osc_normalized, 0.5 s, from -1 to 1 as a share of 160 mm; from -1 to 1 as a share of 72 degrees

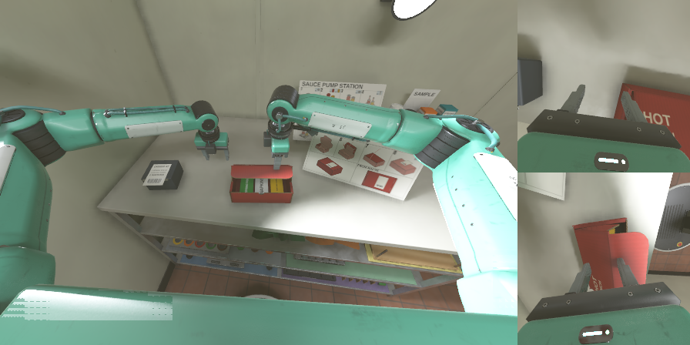R 572 -30 189, 12 1 -99, -99 -8 -12, 50. L 646 202 122, 20 2 -98, 6 -100 -1, 70. Base. Head 3 47. Camera 135 6 598, 67 4 -74, 5 -100 0

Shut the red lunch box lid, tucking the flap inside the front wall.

[-0.035, 0.013, -0.027, 0.002, -0.034, -0.015, 0.08, 0.268, -0.456, -0.159, -0.017, 0.265, -0.011, -0.27, 0.000, 0.000, 0.000, 0.000, 0.000]
